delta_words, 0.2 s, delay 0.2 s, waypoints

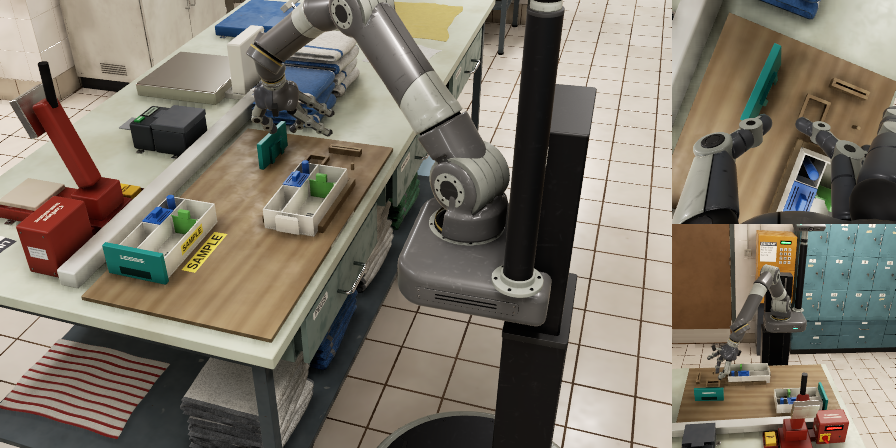R -184 924 1857, 2 91 42, 100 -1 -3, 31, tips 0 -29 176, 30 125 157, 0 26 178, -30 120 161. Base. Camera 1946, -3 56 83, 100 5 0

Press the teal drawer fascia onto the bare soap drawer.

R left 30 up 10 away 50 tipaway 1 cw 16 close 1t500500500i500501499m500499500r500503497 B500500499
